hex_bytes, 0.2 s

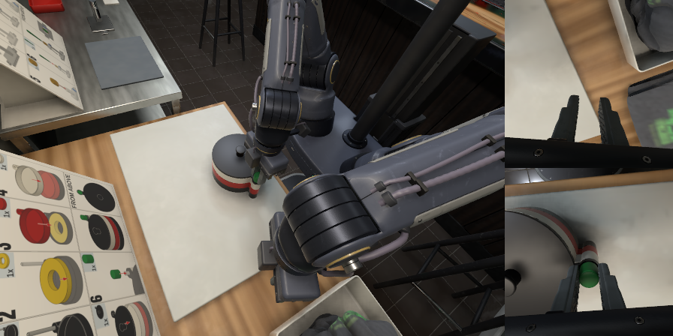R 87 518 342, 0 100 0, 50 0 -86, 21. L 100 430 93, 0 100 0, 5 0 -100, 22. Base. Camera 631, 11 81 57, 99 -13 0

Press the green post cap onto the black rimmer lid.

7FA8037AF800800800D1D7FB802803800800800CC8800800800
